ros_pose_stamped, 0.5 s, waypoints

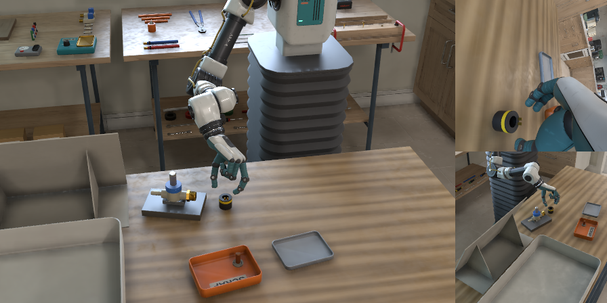R 528 -352 66, 39 -27 -88, 56 83 0, 49, tips 15 15 124, 24 79 125, 6 79 125, -10 40 66, -21 39 60. Base. Camera 1709 -544 945, -83 14 -54, 17 99 0
pose: {position: {x: 0.5284, y: -0.3524, z: 0.0665}, orientation: {x: 0.283, y: 0.927, z: -0.072, w: 0.234}}
gripper: {position: 0.0493}
thumb: {thumb_x: 0.0146, thumb_y: 0.0147, thumb_z: 0.1244}
index: {index_x: 0.0239, index_y: 0.0787, index_z: 0.1251}
middle: {middle_x: 0.0062, middle_y: 0.0793, middle_z: 0.1252}
ring: {ring_x: -0.0098, ring_y: 0.0401, ring_z: 0.0657}
little: {little_x: -0.0215, little_y: 0.0391, little_z: 0.0597}
base: {forward: 0.0000, left: 0.0000, turn_left: 0.000}

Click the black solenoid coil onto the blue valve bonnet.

pose: {position: {x: 0.5286, y: -0.3529, z: 0.0504}, orientation: {x: 0.284, y: 0.927, z: -0.072, w: 0.233}}
gripper: {position: 0.0360}
thumb: {thumb_x: 0.0156, thumb_y: 0.0222, thumb_z: 0.1239}
index: {index_x: 0.0234, index_y: 0.0746, index_z: 0.1251}
middle: {middle_x: 0.0062, middle_y: 0.0758, middle_z: 0.1247}
ring: {ring_x: -0.0099, ring_y: 0.0401, ring_z: 0.0647}
little: {little_x: -0.0209, little_y: 0.0391, little_z: 0.0590}
base: {forward: 0.0001, left: -0.0001, turn_left: 0.000}
